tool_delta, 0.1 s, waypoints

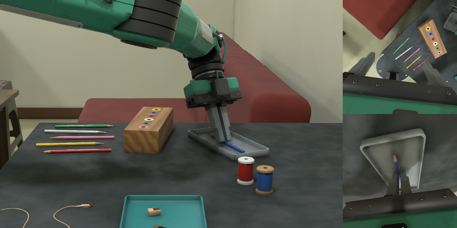R 108 336 1140, 21 87 -44, 89 1 45, 6. L -163 69 1315, 0 100 0, 60 0 -80, 110. Camera 355, 0 24 97, 100 0 0

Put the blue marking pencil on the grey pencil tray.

R500500499500501500517 L500500500500500500500
